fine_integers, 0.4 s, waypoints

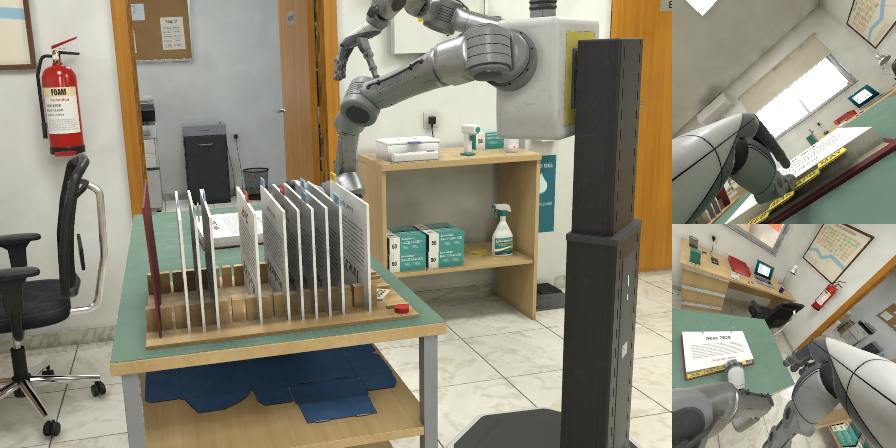R 558 75 1283, 0 0 -100, 100 0 0, 104, tips 9 -10 133, 25 112 135, 7 113 135, -11 113 131. L 758 212 903, 46 60 -65, -39 -52 -76, 3, tips 16 -35 133, 18 -62 134, 7 -48 70, -11 -46 63. Base. Camera -584 1764 1333, 57 -79 -23, -81 -58 -3
55773,7517,128316,-22209,-22206,41,10370,876,-995,13308,2490,11223,13492,653,11268,13535,-1139,11307,13135,75825,21244,90302,-21821,7362,-3424,320,1611,-3532,13344,1755,-6184,13450,697,-4759,7020,-1061,-4558,6258,0,0,0

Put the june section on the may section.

55691,7457,128355,-22208,-22208,23,10370,877,-993,13308,2491,11221,13493,655,11266,13535,-1140,11305,13136,69356,22496,94527,-23113,7334,-2952,119,1623,-3863,13446,1730,-6357,13567,702,-4730,8010,-1059,-4373,7163,-1,0,1
